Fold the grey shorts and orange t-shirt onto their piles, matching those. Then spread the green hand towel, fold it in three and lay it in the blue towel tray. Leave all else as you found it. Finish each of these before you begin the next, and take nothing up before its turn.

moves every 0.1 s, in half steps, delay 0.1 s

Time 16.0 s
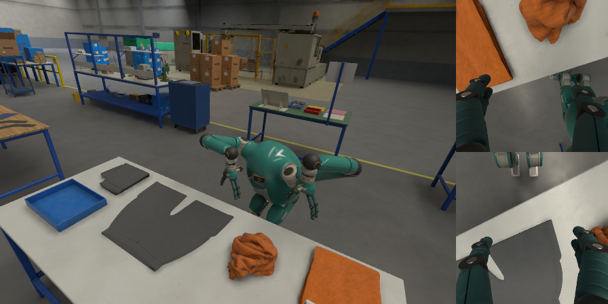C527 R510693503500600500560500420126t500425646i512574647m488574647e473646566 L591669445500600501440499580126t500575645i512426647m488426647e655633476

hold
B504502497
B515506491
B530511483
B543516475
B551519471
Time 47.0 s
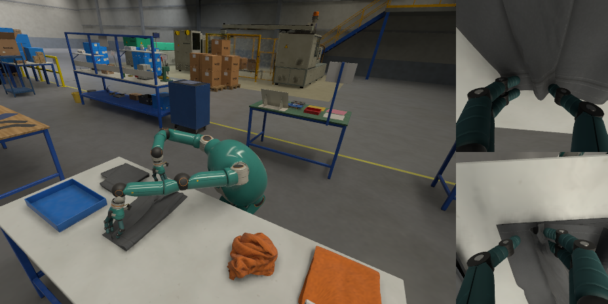C527 R394725556500600500586500449039t500471646i512527647m488527647e389664630 L365724449479595476585505448050t500537645i512471647m488471647e447672489

R494502502t500493500i500508500m500508500 L494500502e503514493
R495504503 L497506502501500502500t500504500e501516494
Lt500502500
Ri500502500 Lt500497500i500504499m500504499
Lt500488499i500510498m500510498
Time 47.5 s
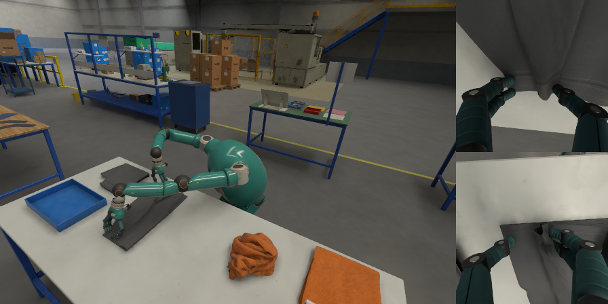C527 R393725557500600500586500449054t500464646i512535647m488535647e389664631 L364724450478594476585507448060t500543645i512465647m488465647e448674488

Lt500480497i500515497m500515497
Lt500480497i500514497m500514497
Lt500489499i500509499m500509499
Lt500505503i500492503m500492503
Lt500517504i500484503m500484503
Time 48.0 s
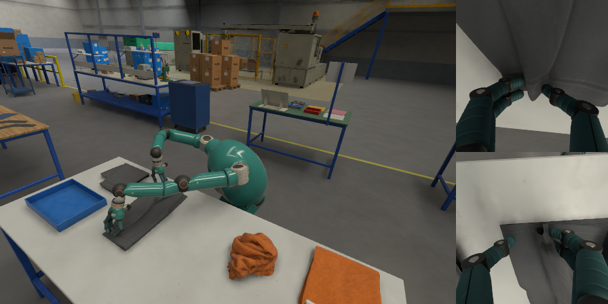C527 R393725557500600500586500449054t500464646i512535647m488535647e389664631 L364725450478594476585507448024t500523643i512481644m488481644e448675488

Lt500518503
Lt500516501i500491500
Lt500511500
hold
hold
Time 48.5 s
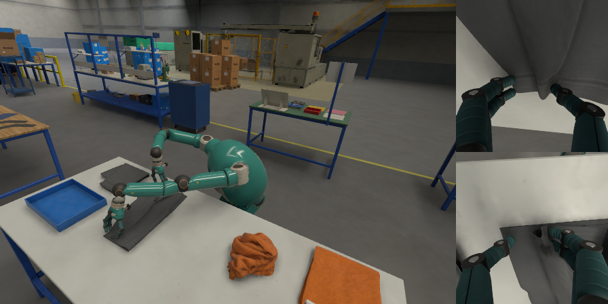C527 R393725557500600500586500449054t500464646i512535647m488535647e389664631 L364724450478594476585507448059t500541646i512465647m488465647e448674488

Lt500502500
Lt500501500
R495500503 L494502502501500504500t500499500
R487500506 L487500506501502509500t500498500
R482502509 L485498510502502511500t500497500
R481502510 L483498511502502511500t500496500
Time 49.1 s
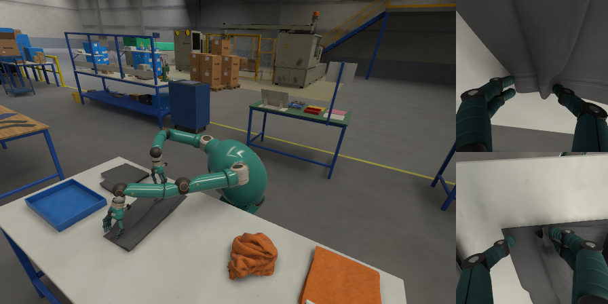C527 R391725557500600500586500449054t500464646i512535647m488536647e389664632 L362724451474594476584510447060t500542645i512465646m488465647e449680485

R481500510 L483498514502502511500t500495500
R482500509 L481498515500502512500
R482500509 L483498514500500512500t500496500
R481500510 L483498514502500511500t500496500
R481502510 L483498514502502511500
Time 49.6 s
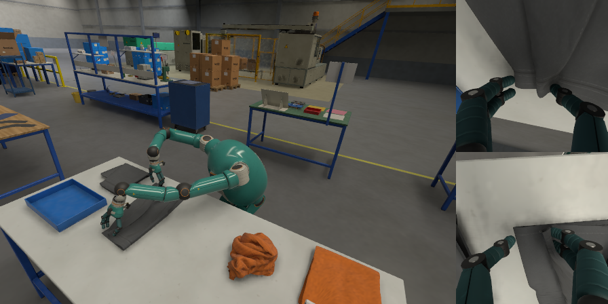C527 R386725560500600500586500449055t500464646i512536647m488536647e390664635 L358723454465591477583518447056t500538645i512465646m488465647e450686484

R482502509 L482498512502502511500
R484500508 L483498511502502511500
R484500508 L484498513501502509500
R482500509 L484498513501502509500
R482500509 L484498513501502509500
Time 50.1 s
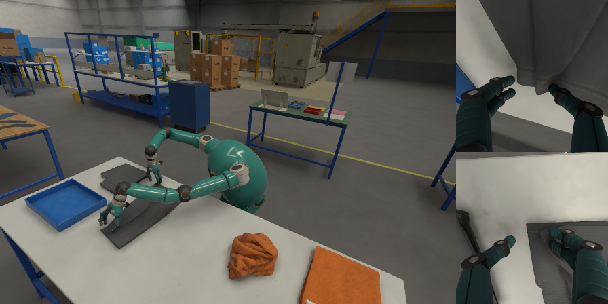C527 R382725563500600500586500449055t500464646i512536647m488536647e390664637 L354722458457588479580526445054t500536645i512465646m488465647e450689485

R482500509 L484498513502500511500
R484500508 L483498511504500509500e500510512
R485500510 L485498510503502508500e498506511
R485502510 L484498513501502509500t500500501
R488502508 L489500509
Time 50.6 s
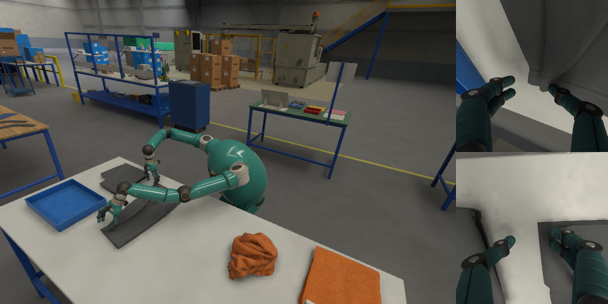C527 R377725565500600500586500449055t500464646i512536647m488536647e390664639 L349721461450584481577533445054t500536646i512465646m488465647e450691486

hold
hold
Lt500500499
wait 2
R500490500 L502492499
R500478500 L504480502
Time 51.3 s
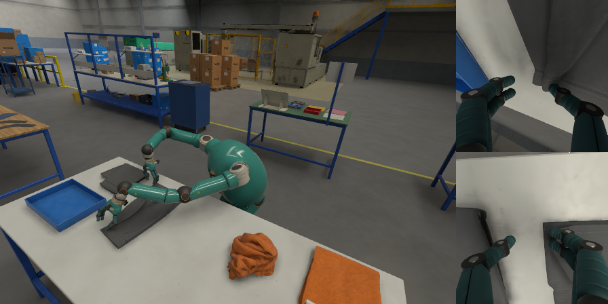C527 R376725566500600500586500449055t500464646i512536647m488536647e391664639 L349721462448584481576534445054t500536645i512465646m488465647e450691486

R499466498 L509466503
R501460497 L514458503
R502462496 L523460502499500496500
R503472491e501482490 L533466502498498489500
R504478481 L543472500497498485500
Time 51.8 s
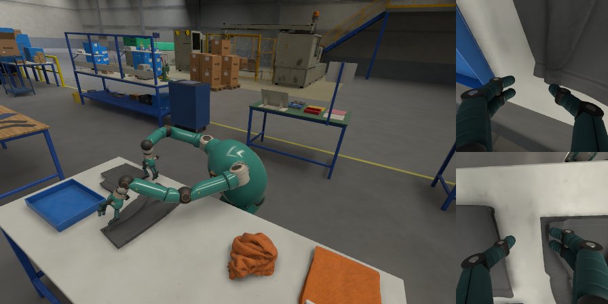C527 R377715565500600500586500449055t500464646i512536647m488536647e391660638 L354711463451585480577531445054t500536645i512465646m488465647e451691484

R506482472 L553476496499498484500
R508486466 L562480493498498482500
R511488462 L567480492498496482500
R511490459 L568484491498496482500
R512492456 L570486490498498482500
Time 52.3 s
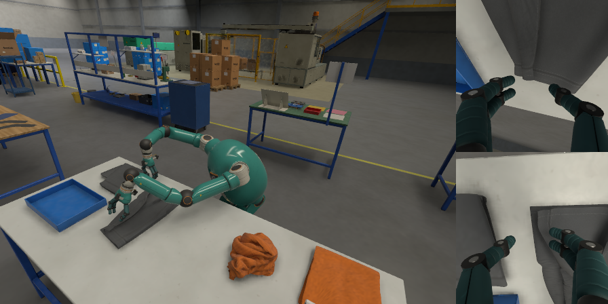C527 R379712556500600500586500449055t500464646i512536647m488536647e389659629 L371706461465591477583518447054t500536645i512465646m488465647e454694479

R510494457 L566490490499498484500e519512471
R509498463 L561492491500498486500e533486437
R507500464 L559496492503498486500e548464416
R509498463 L561496491506498487500e553456420
R510500465 L562500493508500487500e553462431
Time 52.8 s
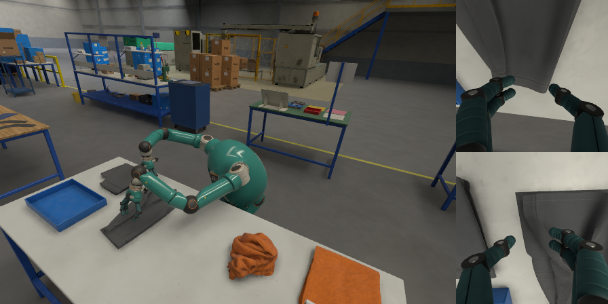C527 R381711545500600500586500449055t500464646i512536647m488536647e389659619 L389705459478595477585507448054t500536645i512465646m488465647e464690463

R508500466 L561500491511500488500e551468443
R507500467 L558498490511500488500e547470452
R508500468 L554498491509500489500e540472462
R507500474 L544498495506500491500e532478472
R505500482 L531500496504500492500e521482481
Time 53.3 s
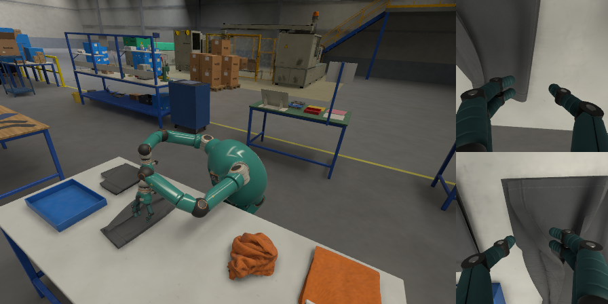C527 R384711536500600500586500449055t500464646i512536647m488536647e389659610 L405705457488598484585502448054t500536645i512465646m488465647e476682451

R502502489 L518500498504500495500
R499500496
L502500499
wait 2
L500500500 B500499501
B501496504
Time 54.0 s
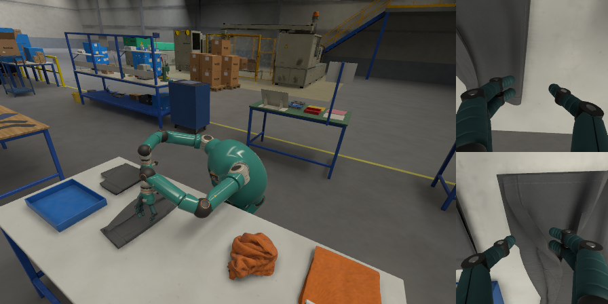C527 R384711535500600500586500449055t500464646i512536647m488536647e389660609 L407705457491598486586501448054t500536645i512465646m488465647e478681449

B502492507
B503488511
B504485515
B506481518
B507478521
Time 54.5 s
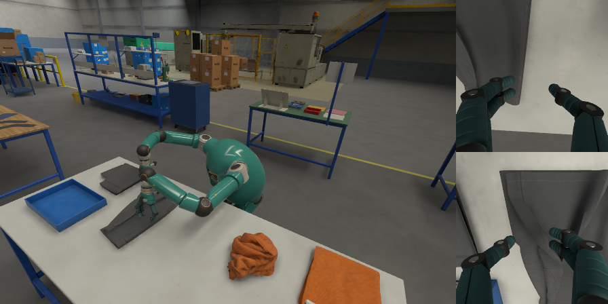C527 R382711534500600500588500452055t500464646i512536647m488536647e383660608 L408705457491598485587501452054t500536645i512465646m488465647e479681453

B507475525
B508472528
B509469530
B510467531
B510465533
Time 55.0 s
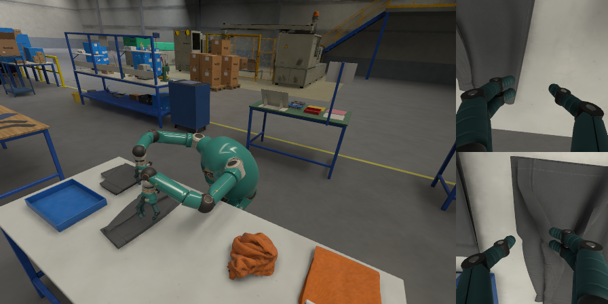C527 R376711531500600500592500461055t500464646i512536647m488536647e369660605 L410705457493598484592501461054t500536645i512465646m488465647e480681461

B511465535
B511463536
B511462537
B511462537
B512462537
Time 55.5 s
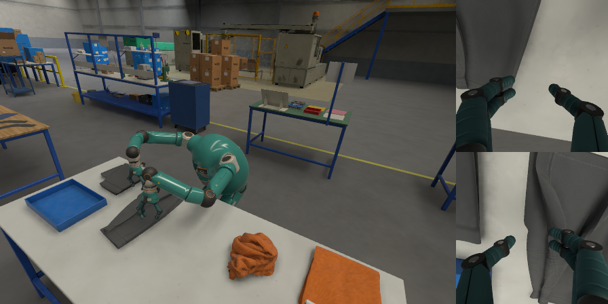C527 R368711527500600500597500474055t500464646i512536647m488536647e351660599 L412705458495598483596501473054t500536645i512465646m488465647e482681471

B512463536
B511464535
B510465534
B510466533
B509468531
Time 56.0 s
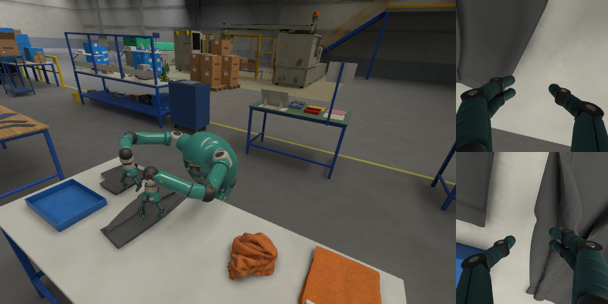C527 R361711521500600500599500487055t500464646i512536647m488536647e335660590 L413705459497598483599501487054t500536645i512465646m488465647e481681481

B508471528
R502500500 B508474525
B507477523
B506480520
B505483517
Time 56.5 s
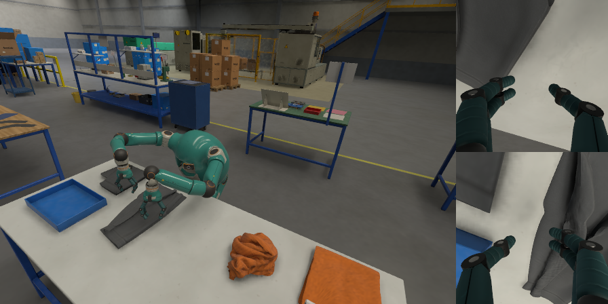C527 R356711517500600500600500497055t500464646i512536647m488536647e324660583 L415705460499598483600501497054t500536645i512465646m488465647e480681488

B504486513
B502490509
B501494506
hold
hold
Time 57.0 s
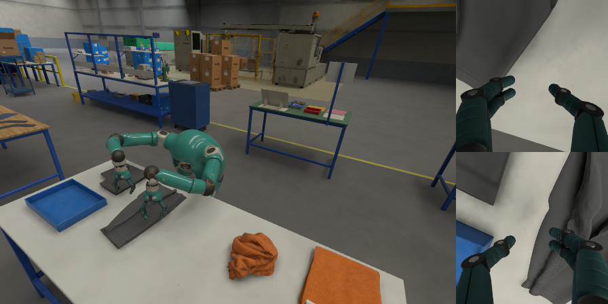C527 R355711515500600500600500501055t500464646i512536647m488536647e321660580 L415705460500598483600500500054t500536645i512465646m488465647e480681491

hold
hold
hold
E490500
E465501
E433501
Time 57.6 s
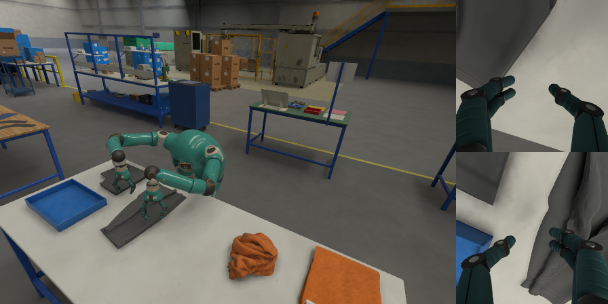C527 R355711515500600500600500501055t500464646i512536647m488536647e321660580 L415705460500598483600501500054t500536645i512465646m488465647e480681491

E409502
E405502
E423501
hold
hold
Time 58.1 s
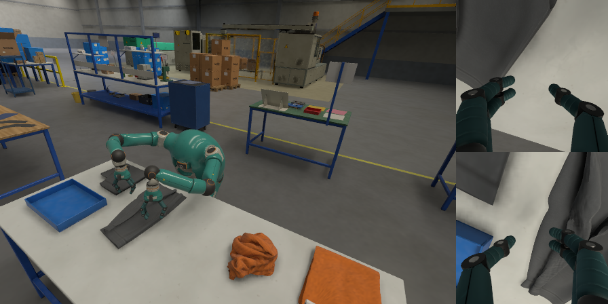C527 R355711515500600500600500501055t500464646i512536647m488536647e321660580 L415705460500598483600501500054t500536645i512465646m488465647e479681491

hold
hold
hold
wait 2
R508498502499504503500t500499500
R517494506499510503500t500498500i500502500m500501500
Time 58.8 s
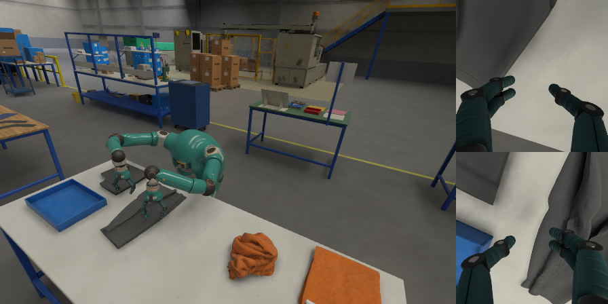C527 R355711515500600500600500501055t500464646i512536647m488536647e321659580 L415705460500598483600501500054t500536645i512465646m488465647e479681491

R528492512499516505500
R536492514500520507500t500497500i500503500m500503500
R539492515498522508500
R540492514498524508500t500497500i500503500m500503500
R540494514498526508500
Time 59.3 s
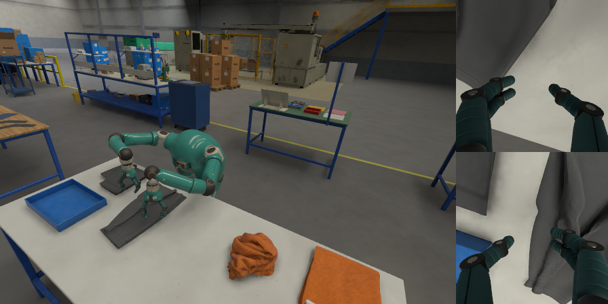C527 R363709518493600499598507484060t500461646i512538647m488538647e324656578 L415705460500598483600501500054t500536645i512465646m488465647e479681491

R540496514498526508500t500497500i500503500m500503500
R539498515499526510500
R536498514501526509500t500497500i500503500m500503500
R534498510498528508500
R532500511498526508500m500502500e523484484
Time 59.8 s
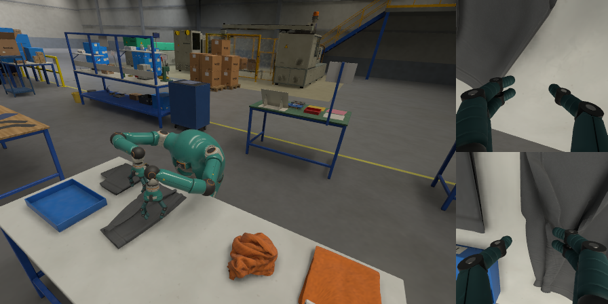C527 R374708522484599500590514460067t500457646i512541647m488541647e330653573 L415705460500598483600501500054t500536645i512465646m488465647e479681491

R531506510499518505500
R531512510499510503500
R528524509
R526532508
R519538505
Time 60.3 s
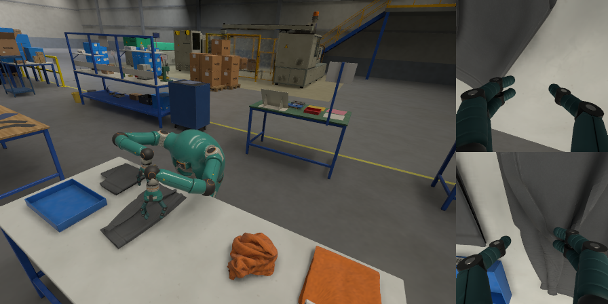C527 R382711524480598501584517449069t500457646i512542647m488543647e334654569 L415705460500598483600501500054t500536645i512465646m488465647e479681491

R512540505
R504538502
R498534501
R498526501
R498518501
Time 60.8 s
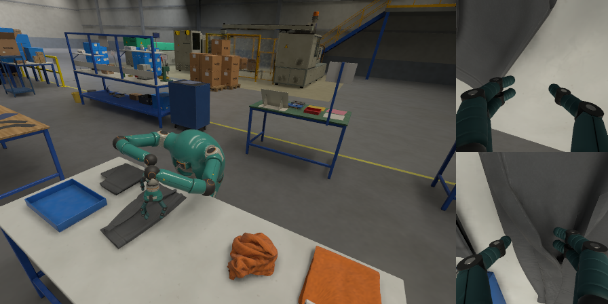C527 R384721525481598501584517449069t500457646i512542647m488543647e334659567 L415705460500598483600501500054t500536645i512465646m488465647e479681491

R498510501
hold
hold
R494500501
R489500502
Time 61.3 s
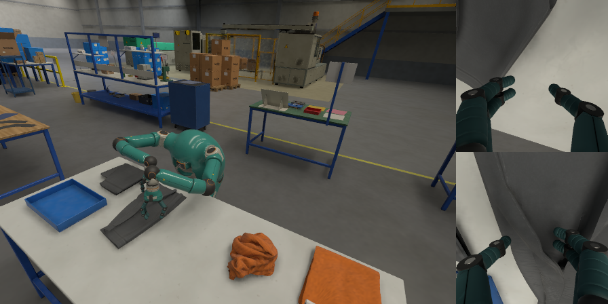C527 R383723525481598501585517449069t500457646i512542647m488543647e334660568 L416705460500598483600501500054t500536645i512465646m488465647e479681491

R484500500
R479500500
R476500498
R473500497e488496512
R473500497e490494511
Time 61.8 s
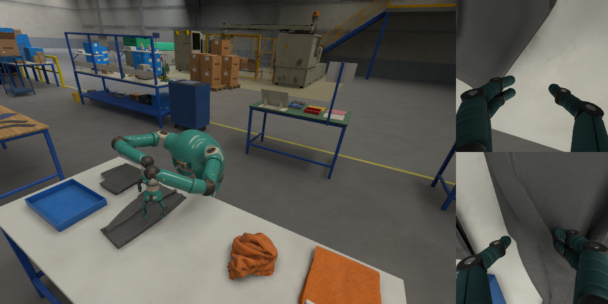C527 R377723525481598501585517449069t500457646i512542647m488543647e330660571 L415705460500598483600501500054t500536645i512465646m488465647e480681491

R475500496
R475502494
R476500491
R476498491
R473498490
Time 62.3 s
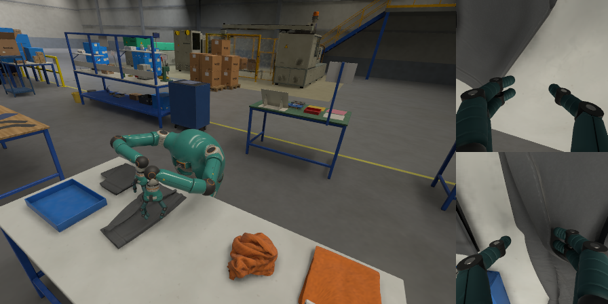C527 R371723523481598501585517449069t500457646i512542647m488543647e327660573 L415705460500598483600501500054t500536645i512465646m488465647e480681491

R474498487
R476498486
R479498484
R483498482
R486500480
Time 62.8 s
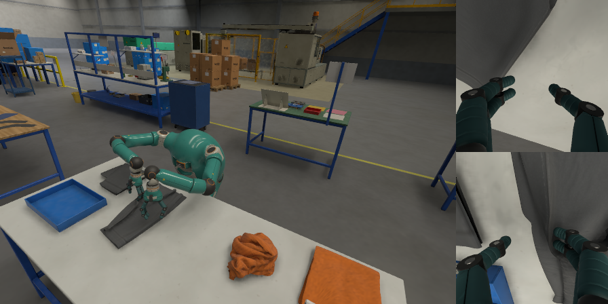C527 R364722519481598501585517449069t500457646i512542647m488543647e326660574 L415705460500598483600501500054t500536645i512465646m488465647e480681491

R487500478
R489500477
R489500477
R489502477
R489502477
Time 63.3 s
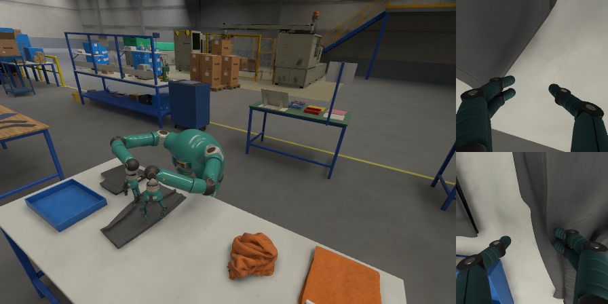C527 R361723513481598501585517449069t500457646i512542647m488543647e328661572 L415705460500598483600501500054t500536645i512465646m488465647e480681491

R488500475
R488498475
R489500477
R490500476
R490500476
